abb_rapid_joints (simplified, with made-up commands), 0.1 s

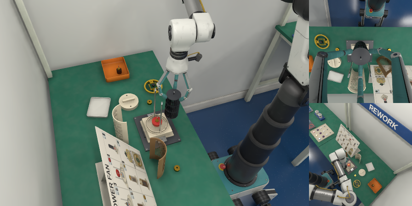R joints 74 55 -90 134 74 -87 17, 417 -169 230, -1 1 -100, 46 89 1, 54, tips 0 -33 198, 29 18 199, -29 17 199. Torso joints 532. Base. Camera 701 428 979, -20 -60 -78, -96 29 3
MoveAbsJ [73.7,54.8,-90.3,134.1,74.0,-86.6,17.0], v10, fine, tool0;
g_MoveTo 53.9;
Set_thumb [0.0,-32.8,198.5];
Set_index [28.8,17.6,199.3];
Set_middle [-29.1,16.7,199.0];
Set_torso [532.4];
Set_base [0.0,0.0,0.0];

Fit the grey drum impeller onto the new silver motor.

MoveAbsJ [75.4,52.1,-90.1,127.4,76.1,-86.3,13.0], v300, fine, tool0;
g_MoveTo 39.5;
Set_thumb [0.0,-17.1,194.9];
Set_index [7.4,5.2,193.3];
Set_middle [-9.3,5.1,193.2];
Set_torso [533.5];
Set_base [0.0,0.1,0.0];
